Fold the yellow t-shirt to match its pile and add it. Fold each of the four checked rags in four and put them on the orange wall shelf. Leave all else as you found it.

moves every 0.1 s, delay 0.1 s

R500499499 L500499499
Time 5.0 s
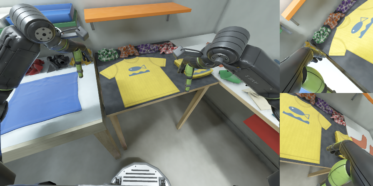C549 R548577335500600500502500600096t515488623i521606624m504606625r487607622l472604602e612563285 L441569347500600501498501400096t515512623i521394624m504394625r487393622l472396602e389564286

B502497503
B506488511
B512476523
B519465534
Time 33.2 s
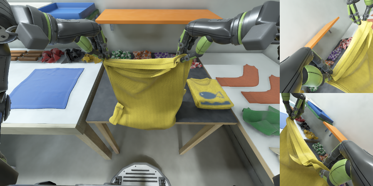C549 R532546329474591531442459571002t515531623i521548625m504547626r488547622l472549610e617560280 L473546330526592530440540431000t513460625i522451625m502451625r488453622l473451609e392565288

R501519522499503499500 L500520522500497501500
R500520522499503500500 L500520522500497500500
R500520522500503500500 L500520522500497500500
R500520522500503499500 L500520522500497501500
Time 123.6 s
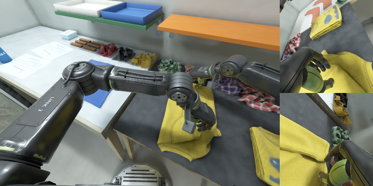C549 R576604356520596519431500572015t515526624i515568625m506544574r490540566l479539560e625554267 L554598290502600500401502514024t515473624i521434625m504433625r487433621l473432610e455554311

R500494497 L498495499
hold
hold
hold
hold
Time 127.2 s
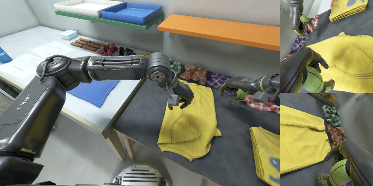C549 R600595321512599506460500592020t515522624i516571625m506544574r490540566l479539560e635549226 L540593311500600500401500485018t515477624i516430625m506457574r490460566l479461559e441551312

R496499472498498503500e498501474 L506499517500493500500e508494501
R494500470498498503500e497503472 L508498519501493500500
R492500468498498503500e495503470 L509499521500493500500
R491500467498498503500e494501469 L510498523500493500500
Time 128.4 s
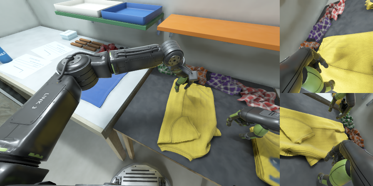C549 R590597287500600500454500589020t515522624i516571625m506544574r490540566l479539560e626549195 L552592336500600500408500462020t515478624i515428626m506457575r490460566l479461559e455549312

R499499500
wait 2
L498499500
R498499500500499500500 B500500499
R497499501 L497499500 B500500498
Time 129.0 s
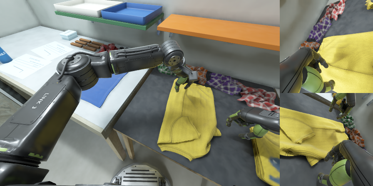C549 R590597287500600500453500589020t515522624i516571625m506544574r490540566l479539560e626549195 L552592336500600500408500462020t515478624i515428626m506457575r490460566l479461559e455549312

R497499502 L496499501500499500500 B500500497
R497499503500499500500 L495499501 B500500496
R496499503 L495499501500499500500 B500499495
R496499503500499499500 L494499502500498500500 B500499493
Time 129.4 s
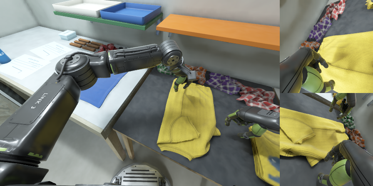C549 R589597288499600500452500588020t515522624i516571625m506544574r490540566l479539560e627549197 L550592337500600500408500460020t515478624i515428626m506457575r490460566l479461559e454549312

R495499504500498499500 L492499503 B500499492
R494499505500498500500 L491499502500498499500 B500499492
R494499506500498500500 L490499502 B500499491
R493499506500498500500 L490499503500498500500 B500500489
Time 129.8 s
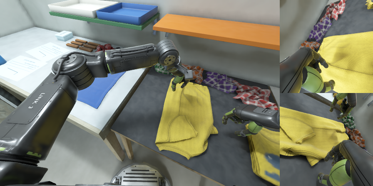C549 R587597290500600500450500587020t515522624i516571625m506544574r490540566l479539560e629549200 L548592338500600500409501458020t515478624i515428626m506457575r490460566l479461559e451550312

R492498506500498500500 L489499503500498500500 B500500488
R492498507501498500500 L488499503500497500500 B500499488
R492499508501497500500 L487499504500497500500 B500498487
R491500508500497500500 L487499504500497500500 B500499486
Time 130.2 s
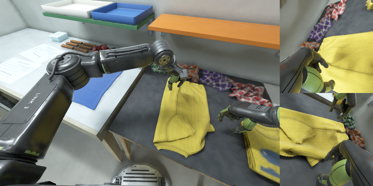C549 R584597294500600500447500585020t515522624i516571625m506544574r490540566l479539560e631549206 L542592340500600500411500454020t515478624i515428626m506457575r490460566l479461559e446550312

R490499508500497500500 L485499504500497500500e489497500 B500499485
R489498509500497500500e504504516 L483499504500497500500e487495500 B500499484
R488498509500497500500 L483498503500497500500e487496499 B500498483
R488499509500497500500 L483499503500497500500e487499499 B500498482
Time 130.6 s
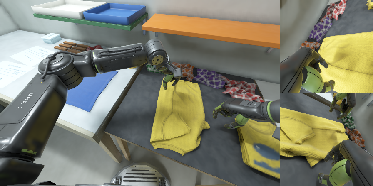C549 R580596298500600500443500582020t515522624i516571625m506544574r490540566l479539560e633550214 L536592342500600500413500450020t515478624i515428626m506457575r490460566l479461559e441548312

R488499509500496500500 L483499503500496500500e487500499 B500498482
R488499510500496500500 L482499504500496500500 B500499481
R486499510500496500500 L480499504500496500500 B500499480
R485499509501496500500 L479499503500496500500 B500498479
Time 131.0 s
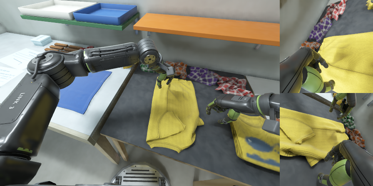C549 R574597302500600499438500579020t515522624i516571625m506544574r490540566l479539560e634550223 L528592344500600500416500445020t515478624i515428626m506457575r490460566l479461559e434548311

R485499509501496500500 L480499502500496500500 B500498479
R486499510500496500500 L480499502500496500500 B500498479
R485499510500495500500 L478499503500496500500 B499498478
R483499510500495500500 L477499503500495500500 B499498477
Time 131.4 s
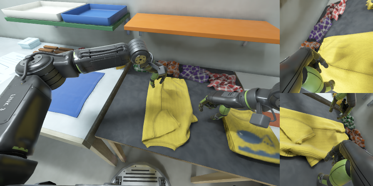C549 R569597306500600500434500575020t515522624i516571625m506544574r490540566l479539560e635550231 L521592345501600500419501441020t515478624i515428626m506457575r490460566l479461559e427549310

R483498510500495500500 L477499501500495500500 B500498476
R483498510501496500500 L477498501500495501500 B500498476
R482499510501496500500 L476499502500495501500 B500498476
R482499509500495500500 L476499501500495500500e481498493 B500498476
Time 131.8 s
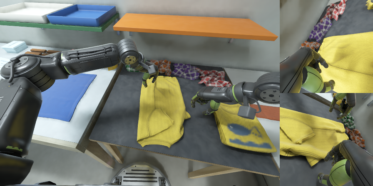C549 R561597311500600500428500570020t515522624i516571625m506544574r490540566l479539560e634550242 L510592346500600500425500434020t515478624i515428626m506457575r490460566l479461559e419549307

R482499509500495500500 L476499499500496500500e480498492 B500498476
R481499509500495500500 L476499500500495500500e482498492 B500498475
R480499508500495500500 L475500499499495500500e481500491 B500498475
R481498509500495500500 L475498499500495500500e483498491 B500498475
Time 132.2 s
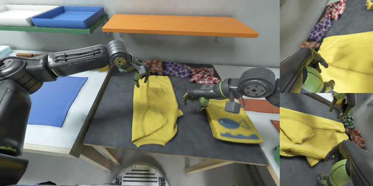C549 R554597315500600499423500564020t515522624i516571625m506544574r490540566l479539560e632551253 L500593346500600500430500429020t515478624i515428626m506457575r490460566l479461559e410548303

R481498508501495500500e493498523 L475498499500495500500 B500498475
R480499508501495500500 L476499498500495500500 B500498474
R480499508500495500500 L475499497500495500500 B500498474
R480500507500495500500 L475500497500495500500 B500498475
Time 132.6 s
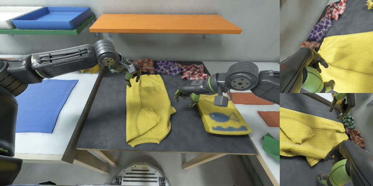C549 R546597319500600500419500558020t515522624i516571625m506544574r490540566l479539560e628551263 L490592346500600500435500424020t515478624i515428626m506457575r490460566l479461559e403548299

R480498506500495500500 L475499497500495500500 B500498475
R480499506500495500500 L476499496500495500500 B500498475
R480499506500495500500 L476499495500495500500 B500498475
R480499505501495501500 L476499495500495500500 B500498475
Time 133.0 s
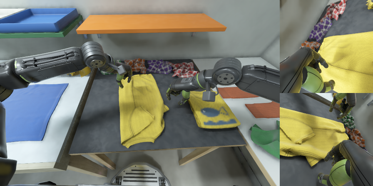C549 R538597322500600499415501552020t515522624i516571625m506544574r490540566l479539560e624551271 L481592345500600500441501420020t515478624i515428626m506457575r490460566l479461559e396548294

R480499505501495501500 L477499495500495500500 B500498475
R480499504500495500500 L478499495500495500500 B499498476
R481499504500495500500 L477498495500496500500 B499498477
R481498503500496500500 L478498494500496500500 B500498477
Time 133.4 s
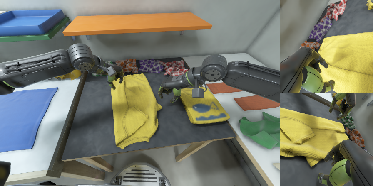C549 R529597325500600500411500545020t515522624i516571625m506544574r490540566l479539560e618552280 L470592343501600501447501415020t515478624i515428626m506457575r490460566l479461559e388549287

R481498503500496500500e487497516 L479499494499495501500 B500498477
R482499504500496500500e488497514 L480500494499495501500 B500498477
R483499503501496500500e488499513 L480499493500496500500 B500498478
R483499502501496500500e487500513 L480499492500496500500 B500498479
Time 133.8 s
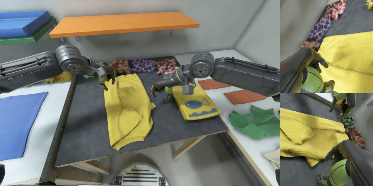C549 R522597326500600499408500540020t515522624i516571625m506544574r490540566l479539560e613551285 L462592341500600500453500412020t515478624i515428626m506457575r490460566l479461559e384549281

R483499501500495500500 L481499493500496500500 B500498479
R484499501500496501500 L482498493500496500500 B500498480
R485499502500496501500 L483499493500496500500 B500498480
R485499501500496500500 L484499493500496500500 B500499481
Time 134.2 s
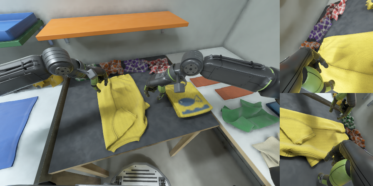C549 R515597327500600500406500534020t515522624i516571625m506544574r490540566l479539560e608551290 L454592338500600500458500409020t515478624i515428626m506457575r490460566l479461559e379549274

R486499500500497500500 L485499493500497500500 B500499482
R486499500500497500500 L485499493500497500500 B500499483
R487499500500497500500 L486499493500497500500 B500498484
R488499500500497500500 L488499493500497501500 B500498485
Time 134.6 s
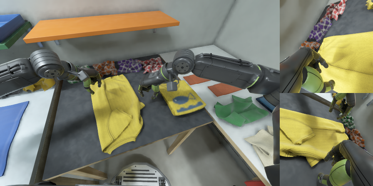C549 R509597328500600500404500529020t515522624i516571625m506544574r490540566l479539560e603551295 L447592335501600500462500407020t515478624i515428626m506457575r490460566l479461559e376550268

R489499500501497501500 L489499493500497501500 B500499485
R490499500501497501500 L489499494500497500500 B500499486
R490499499500497500500 L489499494500497500500 B500499487
R490499499500498500500 L490499494500498500500 B500499488
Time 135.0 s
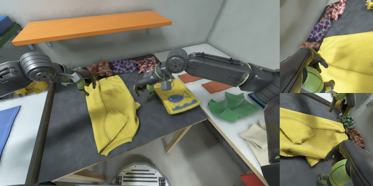C549 R503597328500600500403500525020t515522624i516571625m506544574r490540566l479539560e599552297 L442592333500600500467500406020t515478624i515428626m506457575r490460566l479461559e373550263

R492499499500498500500 L492498494500498500500 B500499489
R493499499500498500500 L493499495500498500500 B500499490
R494499499500498500500 L494499495500498500500 B500499491
R494499499 L494499496 B500500492
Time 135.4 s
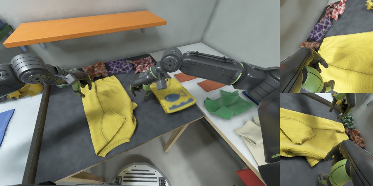C549 R500597328500600500402500522020t515522624i516571625m506544574r490540566l479539560e595552299 L438592331500600500470500405020t515478624i515428626m506457575r490460566l479461559e372550259

R495499499500499500500 L495498496500499500500 B500500493
R496499499e497496502 L496498497 B500499494
R497499499501499501500 L497499497500499500500 B500499496
R499499499 L499498497 B500500497
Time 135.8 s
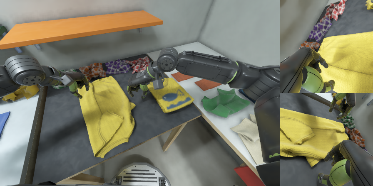C549 R497597328500600500402500520020t515522624i516571625m506544574r490540566l479539560e593551301 L435592330501600500471500404020t515478624i515428626m506457575r490460566l479461559e371550256

R499499499500499500500 L499498498500499501500 B500500497
L499499499
hold
hold
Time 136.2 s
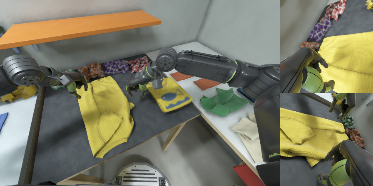C549 R497597328500600500402500519020t515522624i516571625m506544574r490540566l479539560e593551301 L435592329500600500472500404020t515478624i515428626m506457575r490460566l479461559e371550255

R501500499500499500500 L503499504501502501500
R500501499500497500500 L505500511501505502500
R499503499500496500500 L507502518502507504500
R499504500500495500500 L509504523503509505500
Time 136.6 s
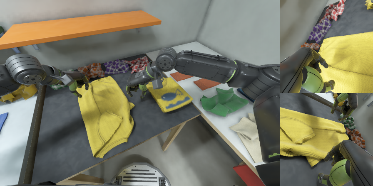C549 R496597328500600500401500517020t515522624i516571625m506544574r490540566l479539560e592552301 L436592333498600501468500405020t515478624i515428626m506457575r490460566l479461559e372550260

R499504499500494501500 L510504525503510505500
R499503499500494501500 L510504524503510505500
R499503499501495500500 L510505523503510505500
R498504498501495500500 L510505523503510506500
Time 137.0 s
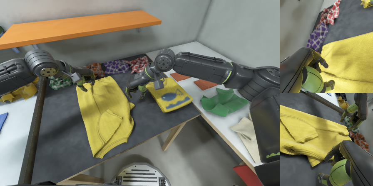C549 R495599328500600500400500507020t515522624i516571625m506544574r490540566l479539560e591554302 L440595345490599506452501412020t515478624i515428626m506457575r490460566l479461559e377551270

R498504498500494500500 L510505524503510506500
R499504499500494500500 L511506524503510505500
R499504499500494500500 L510506523503510504500
R498504498500494500500 L510506523503510503500e513501518
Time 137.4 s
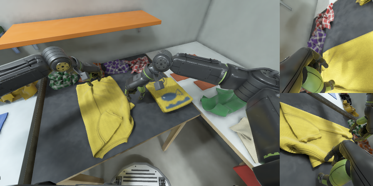C549 R495602328500600500400500500020t515522624i516571625m506544574r490540566l479539560e589556302 L443598355484598511441500419020t515478624i515428626m506457575r490460566l479461559e382552279

R498503498500494500500 L511507523503510502500e513501517
R498504498500493501500 L511507523503510502500e514503517
R499504499500493501500 L511508522502510502500e515505517
R498504499500494500500 L511508522502510502500e515504516
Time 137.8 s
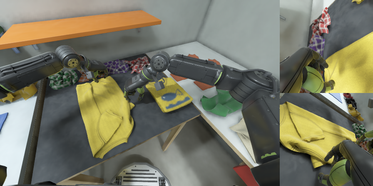C549 R493604327500600500401499488020t515522624i516571625m506544574r490540566l479539560e587559303 L448602367483597518428500430020t515478624i515428626m506457575r490460566l479461559e388554286

R498503498500494500500 L511508522503510502500
R498503498500493500500 L511508521503509502500
R498502498501494500500 L510507517502508501500
R499502499501496500500 L507504512502506501500
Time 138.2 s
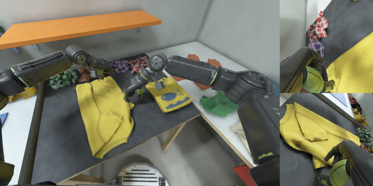C549 R492605327500600500402500480020t515522624i516571625m506544574r490540566l479539560e584560304 L452605375483596522420500440020t515478624i515428626m506457575r490460566l479461559e395556292

L503501505
hold
L501499499
hold
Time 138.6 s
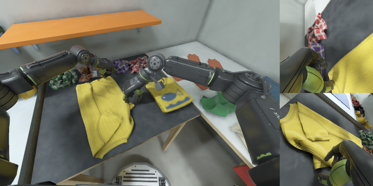C549 R492606327500600500403500478020t515522624i516571625m506544574r490540566l479539560e584560304 L453606378483596524418500443020t515478624i515428626m506457575r490460566l479461559e396556293

R501499499
hold
R502499499 L501498499
R503499499 L502498499
hold
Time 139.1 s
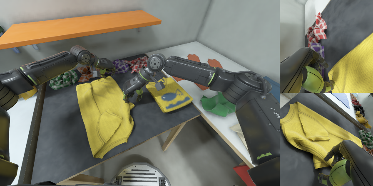C549 R492606327500600500402500478020t515522624i516571625m506544574r490540566l479539560e584560304 L453606378483596524418500443020t515478624i515428626m506457575r490460566l479461559e396556293

L502498499
hold
hold
R502501497500500499500t500502500
R503504494500499499500t501511498i501491498m500500498r500500499l500500499
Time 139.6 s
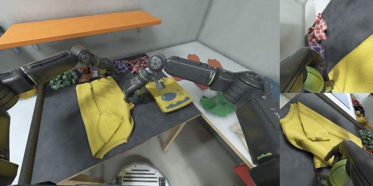C549 R493606327500600500403500478020t515522624i516571625m506544574r490540566l479539560e584560304 L453606378483596524418500443020t515478624i515428626m506457575r490460566l479461559e396556293

R504505493501498498500t500504500i499496500m501500500r500499500l501500500
R504506493501498497500t501510498i501491498m500500499r500500499l500500499
R503506494500498497500t499497501i499502501m500500501r500500501l500500501
R501506496t500508498i501493498m500500499r500500499l500500499
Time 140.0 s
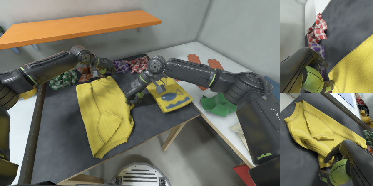C549 R494609324504600501403504475009t516530623i516565624m506544574r490540566l478539559e584561304 L453606378483596524418500443020t515478624i515428626m506457575r490460566l479461559e396556293

R500505498t499495501i499504501m500500501r500500501l500500501
R501504499501500500500i499503501
R501504499
R501504499e498499501
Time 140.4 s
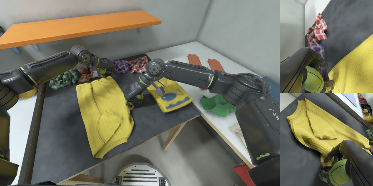C549 R494612324505600502403505475014t515527624i515567625m506544574r490540566l478539560e584562303 L453606378483596524418500443020t515478624i515428626m506457575r490460566l479461559e396556293

hold
R501501499
Ri500501500
hold
Ri500502500
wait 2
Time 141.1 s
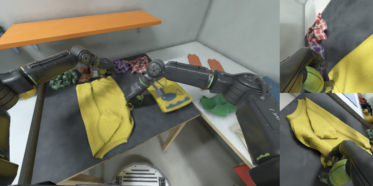C549 R494612324504600502403504475014t515526624i515567625m506544574r490540566l478539560e584561304 L453606378483596524418500443020t515478624i515428626m506457575r490460566l479461559e396556293

R503501499i499502501
R505501500
R508501501
R511501502
R512501502
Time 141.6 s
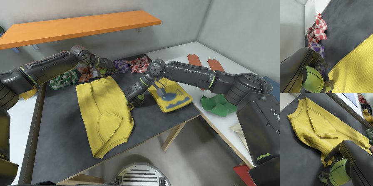C549 R496612325504600502403504475015t515526624i515569626m506544574r490540566l478539560e586562303 L453606378483596524418500443020t515478624i515428626m506457575r490460566l479461559e397556294

R512502502
R512502501i500499500
R512501502
R512501502i500498499
